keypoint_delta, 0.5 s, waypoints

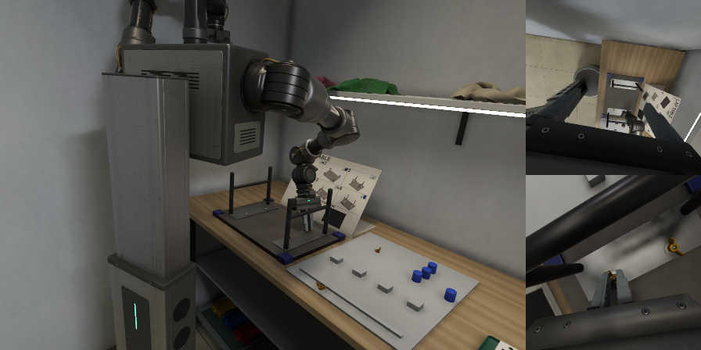R 212 534 1103, 14 94 -32, -92 0 -39, 12. L -201 -71 1339, 0 100 0, 83 0 55, 110. Base. Camera 573, 2 29 96, 100 -6 0

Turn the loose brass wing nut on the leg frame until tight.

R500500500517500508484500493 L500500500 B500500500
